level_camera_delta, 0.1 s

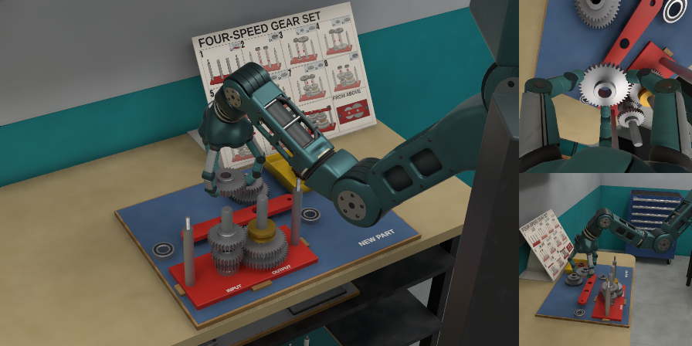R -46 854 1194, 0 100 1, 54 1 -84, 69, tips 0 -44 152, 36 21 152, -37 21 152. Base. Camera 989, 1 58 82, 100 -2 0

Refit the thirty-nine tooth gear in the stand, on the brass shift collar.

R522462469499496499485t500516496i480488494m520488494 B500500500
